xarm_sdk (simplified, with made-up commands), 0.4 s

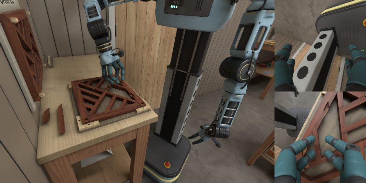R 361 -162 935, -11 34 -93, 99 9 -8, 18, tips 19 -17 131, 19 17 131, -19 18 131, -19 -18 132. L 26 232 562, -51 -32 -80, 84 -37 -39, 112, tips 19 66 131, 19 -66 131, -19 -66 131, -19 66 131. Base. Camera 760 237 1220, -70 -49 -52, -60 80 6
right.set_servo_cartesian([361.3, -161.9, 934.5, -174.9, -20.3, 93.5])
right.set_gripper_position(138)
right.move_thumb(18.8, -17.3, 131.1)
right.move_index(18.6, 17.0, 131.1)
right.move_middle(-18.6, 17.8, 131.4)
right.move_ring(-18.6, -18.3, 131.5)
left.set_servo_cartesian([25.7, 232.0, 562.1, -154.1, 27.0, 78.9])
left.set_gripper_position(850)
left.move_thumb(18.6, 66.0, 131.1)
left.move_index(18.6, -66.1, 131.1)
left.move_middle(-18.6, -66.1, 131.0)
left.move_ring(-18.6, 66.0, 131.1)
base.move(0.0, 0.0, 0.0)

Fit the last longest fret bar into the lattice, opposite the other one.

right.set_servo_cartesian([456.2, -200.0, 956.1, -178.6, -3.8, 65.9])
right.set_gripper_position(145)
right.move_thumb(18.8, -17.0, 131.5)
right.move_index(18.6, 18.2, 131.0)
right.move_middle(-18.6, 17.9, 131.4)
right.move_ring(-18.6, -17.9, 130.5)
left.set_servo_cartesian([26.1, 232.2, 561.9, -154.0, 27.1, 78.9])
left.move_thumb(18.6, 66.1, 131.0)
left.move_ring(-18.6, 66.1, 131.0)
